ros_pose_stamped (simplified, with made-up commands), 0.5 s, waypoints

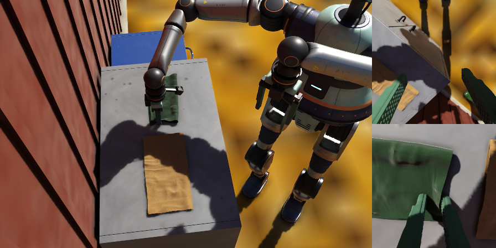R 429 -445 13, -1 0 -100, 78 63 -1, 21. L 408 -40 344, 0 0 -100, 0 100 0, 80. Camera 1048 127 1178, -46 -33 -82, -58 81 0
right_pose: {position: {x: 0.4294, y: -0.4450, z: 0.0132}, orientation: {x: -0.429, y: -0.903, z: 0.003, w: 0.003}}
right_gripper: {position: 0.0213}
left_pose: {position: {x: 0.4077, y: -0.0404, z: 0.3436}, orientation: {x: 0.001, y: -1.000, z: 0.000, w: 0.000}}
left_gripper: {position: 0.0800}

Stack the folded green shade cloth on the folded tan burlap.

right_pose: {position: {x: 0.4294, y: -0.4443, z: 0.0119}, orientation: {x: -0.429, y: -0.903, z: 0.001, w: 0.004}}
right_gripper: {position: 0.0003}
left_pose: {position: {x: 0.4085, y: -0.0409, z: 0.3435}, orientation: {x: 0.001, y: -1.000, z: 0.000, w: 0.001}}
